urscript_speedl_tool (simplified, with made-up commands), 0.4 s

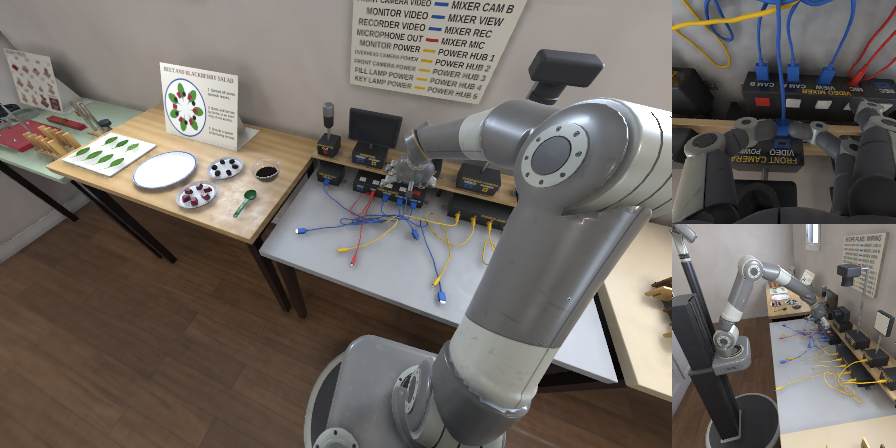R 271 581 648, 17 88 44, -93 0 36, 12, tips 0 -20 158, 30 94 176, 0 15 160, -30 94 177. Base. Head 16 52. Camera 701, 0 79 62, 100 0 0

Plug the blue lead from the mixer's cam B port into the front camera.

speedl(in_tool([-0.050, -0.001, 0.013, -0.04, 0.03, -0.03]), a=5)
rq_move(255)
set_thumb([0.000, 0.000, 0.000])
set_index([0.000, 0.000, 0.000])
set_middle([0.000, 0.000, 0.000])
set_ring([0.000, 0.000, 0.000])
set_base([0.000, 0.000, 0.000])
set_head([0.00, 0.00])
